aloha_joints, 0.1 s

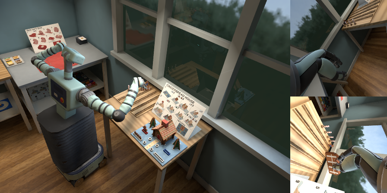R joints 7 88 34 106 119 -78 -32, 495 -454 250, 56 -31 -77, 51 86 2, 2, tips 13 34 105, 18 49 107, 3 48 107. L joints -15 86 63 134 136 -97 44, 336 329 220, 0 0 -100, -88 48 0, 22, tips 12 -22 105, 18 -57 105, 4 -57 105. Torso joints 181. Base. Camera -579 -1328 1297, 60 48 -64, 66 -75 5
[-0.263, 1.508, 1.091, 2.346, 2.374, -1.691, 0.761, 0.27, 0.012, -0.022, 0.105, 0.018, -0.057, 0.105, 0.004, -0.057, 0.105, 0.128, 1.533, 0.600, 1.847, 2.074, -1.356, -0.564, 0.03, 0.013, 0.034, 0.105, 0.018, 0.049, 0.107, 0.003, 0.048, 0.107, 0.181, 0.000, 0.000, 0.000]

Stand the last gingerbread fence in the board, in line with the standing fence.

[-0.263, 1.508, 1.093, 2.347, 2.374, -1.692, 0.762, 0.27, 0.013, -0.022, 0.104, 0.018, -0.057, 0.105, 0.004, -0.057, 0.105, -0.005, 1.461, 0.820, 1.853, 2.050, -1.502, -0.464, 0.00, 0.013, 0.044, 0.102, 0.018, 0.045, 0.106, 0.003, 0.043, 0.105, 0.181, 0.000, 0.000, 0.000]
